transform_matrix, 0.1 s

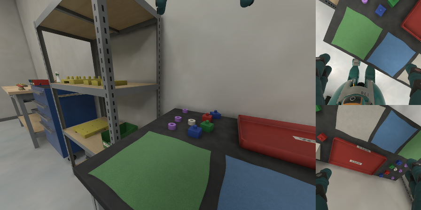R 173 -412 441, 39 1 -92, 0 100 1, 126, tips 0 -75 146, 12 74 147, -12 74 147. L 440 -52 369, 0 0 -100, 0 -100 0, 126, tips 0 75 145, 12 -74 147, -12 -74 147. Base. Head 5 15. Camera 203 7 236, 96 9 -26, 9 -100 0
right matrix: -0.919 -0.003 0.394 0.173 0.000 1.000 0.006 -0.412 -0.394 0.006 -0.919 0.441; gripper: 0.126; thumb: 0.000 -0.075 0.146; index: 0.012 0.074 0.147; middle: -0.012 0.074 0.147
left matrix: 1.000 0.001 0.000 0.440 0.001 -1.000 0.003 -0.052 0.000 -0.003 -1.000 0.369; gripper: 0.126; thumb: 0.000 0.075 0.145; index: 0.012 -0.074 0.147; middle: -0.012 -0.074 0.147
base: 0.000 0.000 0.000
head: 0.088 0.262

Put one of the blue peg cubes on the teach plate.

right matrix: -0.918 -0.003 0.397 0.171 -0.001 1.000 0.005 -0.410 -0.397 0.004 -0.918 0.442
left matrix: 1.000 0.000 0.002 0.437 0.000 -1.000 0.003 -0.051 0.002 -0.003 -1.000 0.370
base: 0.020 -0.009 0.025
